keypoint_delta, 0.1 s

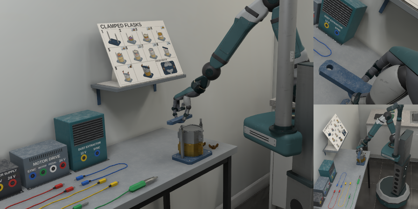R 82 414 1468, -16 97 -17, -78 -2 63, 13, tips 16 27 124, 15 65 125, 6 45 63. Base. Camera 615, -1 23 97, 100 4 0

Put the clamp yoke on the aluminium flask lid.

R535499534490502515512503500t502524492i504479492m500500500 B500500500
